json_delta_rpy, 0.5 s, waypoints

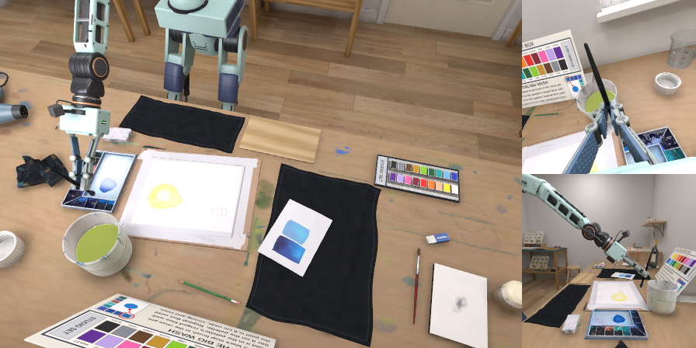R 826 48 198, 78 10 -61, 12 -99 -1, 8. Base. Camera 1142 615 936, -52 -17 -84, -28 96 -2

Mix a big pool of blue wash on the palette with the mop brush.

{"arm": {"position": {"x": -26.8, "y": -14.6, "z": -91.8}, "rotation": {"roll": 0.1, "pitch": 0.7, "yaw": -0.2}, "grip": 0.00}, "base": {"forward": 0.0, "left": -0.1, "turn_left": 0.0}}
